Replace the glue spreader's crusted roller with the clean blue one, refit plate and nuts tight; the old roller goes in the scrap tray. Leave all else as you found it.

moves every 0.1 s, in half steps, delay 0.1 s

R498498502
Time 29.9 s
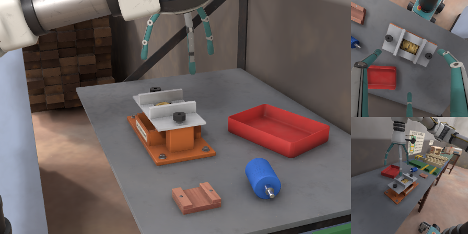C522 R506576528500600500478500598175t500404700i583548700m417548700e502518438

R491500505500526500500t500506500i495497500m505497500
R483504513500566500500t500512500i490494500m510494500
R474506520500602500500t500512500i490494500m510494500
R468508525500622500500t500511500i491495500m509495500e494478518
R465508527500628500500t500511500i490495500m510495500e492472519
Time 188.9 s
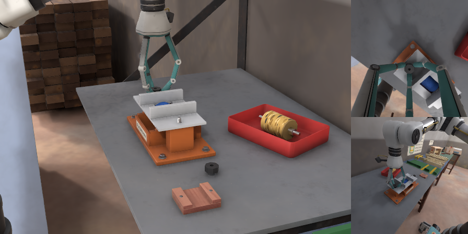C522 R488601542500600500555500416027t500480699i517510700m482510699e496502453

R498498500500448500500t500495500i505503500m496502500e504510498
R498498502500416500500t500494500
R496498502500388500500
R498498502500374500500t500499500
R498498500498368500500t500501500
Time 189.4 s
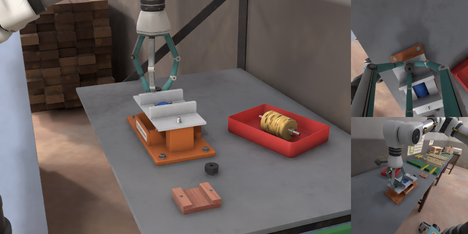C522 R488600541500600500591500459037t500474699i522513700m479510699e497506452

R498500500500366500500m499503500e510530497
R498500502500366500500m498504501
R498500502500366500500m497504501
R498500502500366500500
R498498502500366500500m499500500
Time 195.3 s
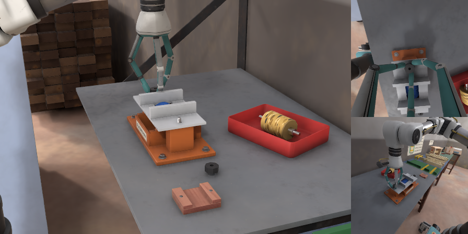C522 R488601541500600500596500471028t500480698i521504699m486514699e498508452

Rt500497500
Rt500498499
Rt500501499
R498490500500498500500t500502500i500499500m498501500
R498474500500492500500m498502500
R501460492500472500500
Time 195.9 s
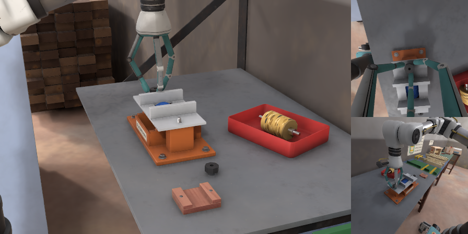C522 R488600541500600500596500471032t500479698i524506699m484515698e498507452

R508452477500442500500t500499500i499503500m497500500e501488470
R521458450500416500500t500498501i499504500m497498501
R535470421500402500500t500497501i499505500m497497501
R545484396500396500500i499504500m498498501
R553492378500396500500
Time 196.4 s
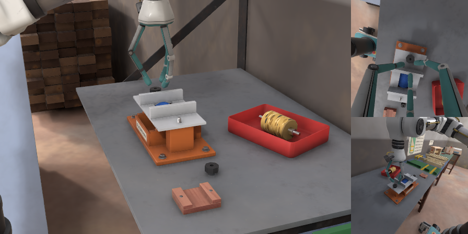C522 R492593533500600500598500517035t500477699i522510699m480513699e499508439

R556496372498394500500t500499500m499499500e502530370
R556498368498394500500i500501500
R556498368498394498500
R558500369498394500500
R558498369498394500500e471534375
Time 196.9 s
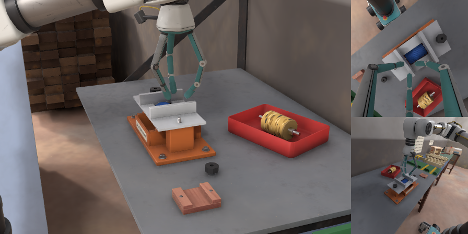C522 R504592506500600501561499579036t500476699i522512699m479512700e498515412

R558498369498394500500e464530382
R555502374498394498500
R551510382498394498500
R543526401498394500500
R531548426498394500500
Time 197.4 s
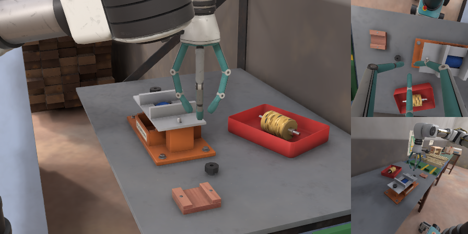C522 R516593480500600501491499600036t500476699i522512699m479512700e491522390

R518568453498396500500e485548461
R508578477500396500500e494544479
R503574492500416498500e499536492
R498562500500446498500
R498544502
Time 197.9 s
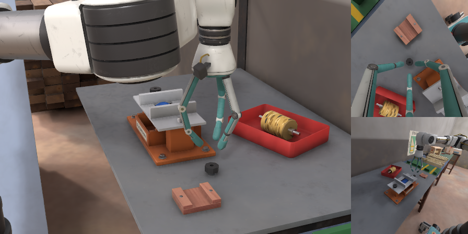C522 R520607472499600500430499571036t500476699i522512699m479512700e490530386

hold
R498508502
hold
hold
R498508502t500497500i502501500m498502500
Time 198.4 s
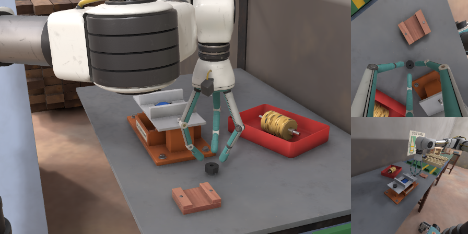C522 R520611472500600500426500567036t500476699i522512699m479512700e490532386

R498520502
R496532502m498501500
R498536502
R498532502
R498526500
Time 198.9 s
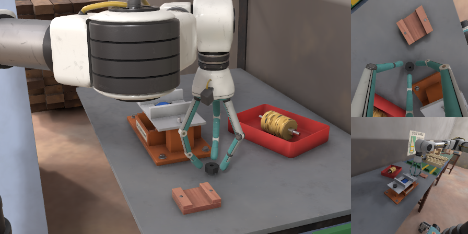C522 R520617472500600500426500567041t500473699i524513699m477513700e490535386

R498514500
hold
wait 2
Rt500502500i498499500m503499500
Rt500504500i496498500m505497500
hold
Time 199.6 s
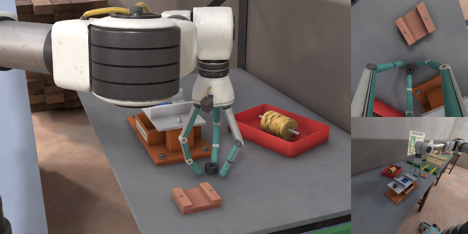C522 R520619472500600500426500567039t500474699i523513699m478513700e490536386

R498498502t500504500i496498500m504497500
Rt500504500i496498500m504497500
Rt500504500i496498500m504498500
Rt500504500i496498500m505498500
Rt500504500i500501500m501500500
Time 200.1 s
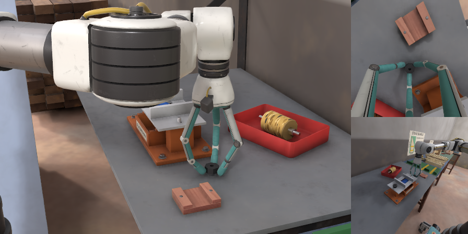C522 R520619472500600500426500567026t500480699i517510700m484509700e490536386

Rt500503499i495497498m506497498
Rt500508497i487492495m513492495
Rt500514495i479487492m521487491
Rt500515495i478488492m521488491
R498496502i479489492
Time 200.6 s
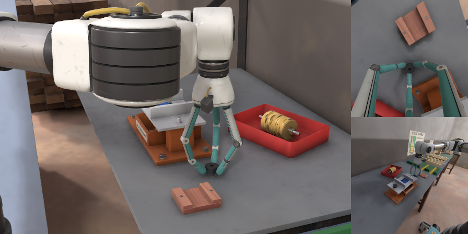C522 R520620472500600500426500567023t500482698i516509699m485507699e490536386

R498482502
R498464502500494500500i480488492m521490492
R498438502500472500500t500511497i483489494m519492494
R498416502500444500500t500508498i486491495m516495495e494462495
R496398504500410500500e496454502
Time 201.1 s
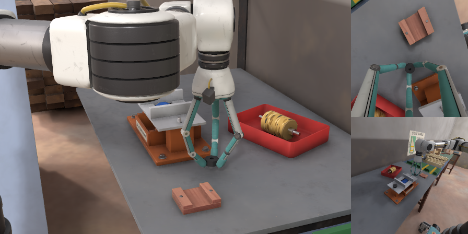C522 R520612472500600501418500557023t500482698i516510699m485508699e490532385

R493392507498386500500e496450502
R484400523498372500500
R472418540498366500500t500511497i483491494m517492494
R458446565500364500500t500513496i481489493m519491493
R447468582500362500500t500514495i479488491m521490491e529492557
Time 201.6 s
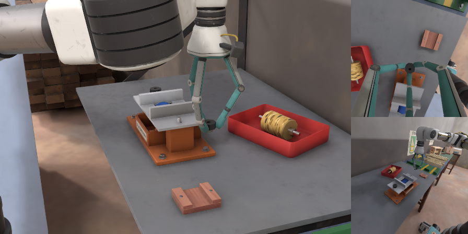C522 R517594477500600500403500475023t500482699i517509699m485508699e491525389

R439486593500362500500e533496563
R437496593500364500500i479488492e532500567
R442502585500364500500t500513496e530510567
R452510570500368500500e525518556
R468518545500394500500e517522538
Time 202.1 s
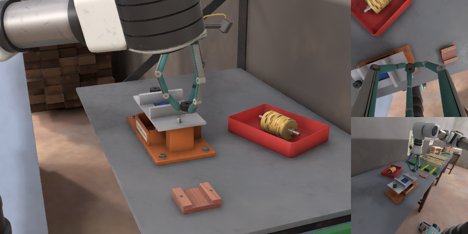C522 R505593494500600500465500406022t500483698i517509699m486508699e498525404

R482522524502426502500e509522517
R491516509502460502500
hold
hold
R498498502500498498500
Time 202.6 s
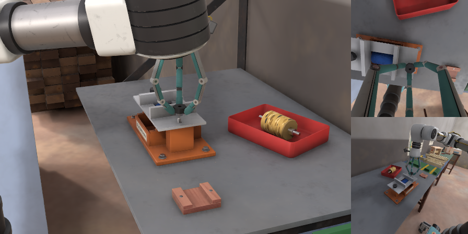C522 R503596497499600500498500400022t500483698i517509699m486508699e499527406

Rm521491492
hold
hold
R496502502500488500500
R496506504500478500500
R496508504
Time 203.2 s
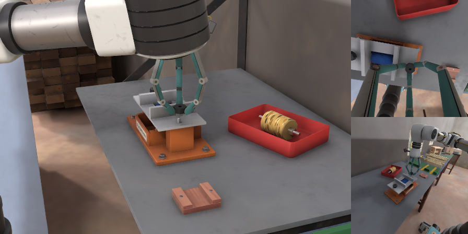C522 R503596497500600500501500400022t500483698i517509699m486508699e499528406

R496506504500488500500
R496504502
R498506502
R498506500m522492492
R498506502
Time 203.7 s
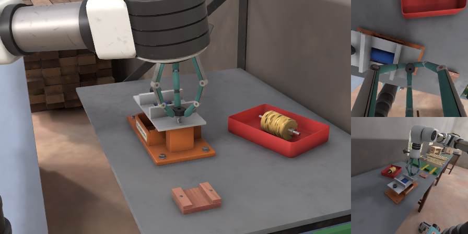C522 R503598498500600500508500400022t500483698i517510699m486508699e499529406

R498504502
hold
Ri478489491m521491492
hold
hold
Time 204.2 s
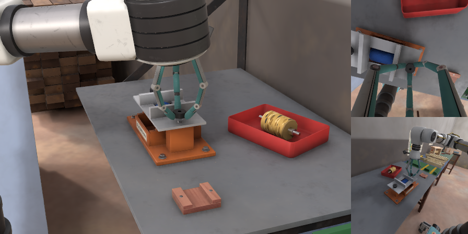C522 R503599498500600500508500400022t500483698i517510699m486508699e499529406

R498502500
R498504500500502500500
R498506502500516500500
R498502502500538500500
R500500502500578500500e498494498
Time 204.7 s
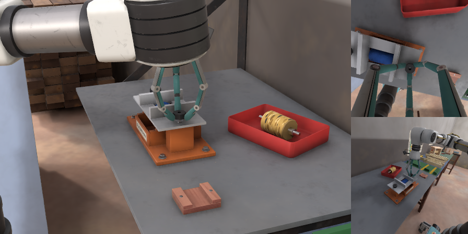C522 R503600498500600500504500400023t500483698i517510699m486508699e499530406

R500500502500616500500
R500500502500644500500
R502500502500656500500e498490500
R502500502500658500500
R502500502500660500500e496484496
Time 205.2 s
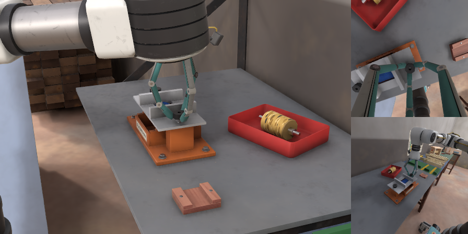C522 R503600498500600500427500431023t500483698i517510699m486509699e499527406

R502500500500660500500
R502500500500660500500
R500500498500660500500e496486496
R500500498500660500500
R500500498500660500500t501512497i477489492
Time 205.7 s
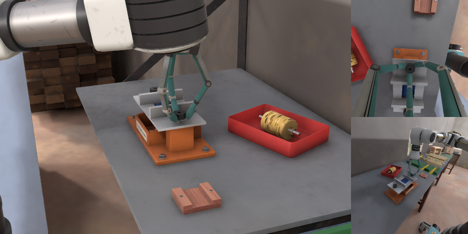C522 R504600498500600500406500535023t500483698i517510699m486509699e498524406

R498500498500660500500e496486498
R498500498500660500500
R496500498500660500500e495482493
R496500498500658500500
R496500498500658500500
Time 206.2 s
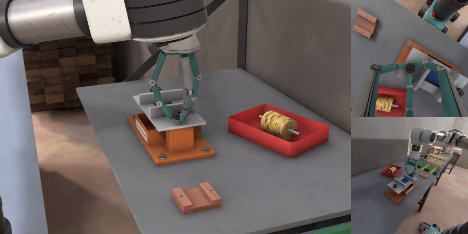C522 R504600497500600500491500600023t500483698i517510699m486509699e498521406

R496500500500660502500e496486500
R496500500500660502500
R496500502500660500500e496480502
R496500502498660500500
R496500502498660500500e496478502
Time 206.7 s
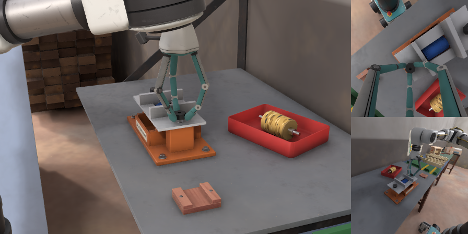C522 R503600497500600500585500552022t500483698i517510699m486509699e497517406

R496500502500660500500
R496500502500660500500
R496500504500660500500e496482504
R498500504500660500500
R498500504500652500500
